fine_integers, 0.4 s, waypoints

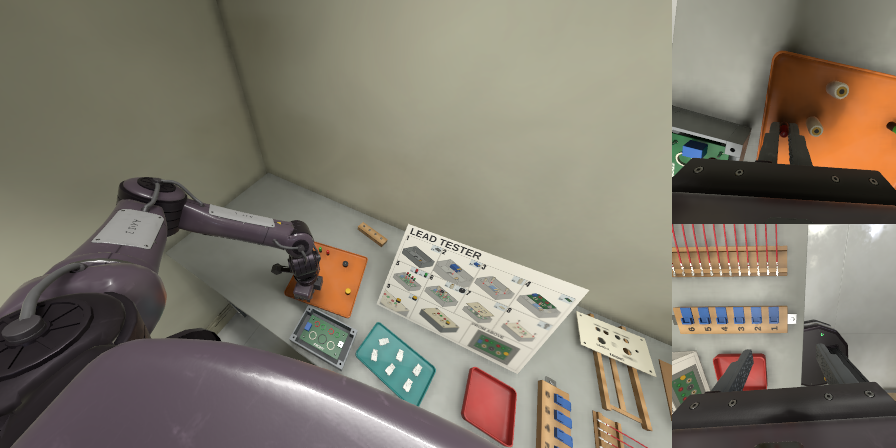R 134 -447 162, 0 0 -100, -99 12 0, 80. L 377 211 29, 0 0 -100, 99 12 0, 11. Base. Head 20 50. Camera 125 25 755, 60 22 -77, 34 -94 0
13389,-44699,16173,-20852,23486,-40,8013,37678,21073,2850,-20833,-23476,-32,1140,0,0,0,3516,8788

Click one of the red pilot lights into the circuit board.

13414,-44716,16169,-20979,23388,147,8013,37632,21065,3663,-20730,-23556,-72,611,-25,-23,0,3510,8787
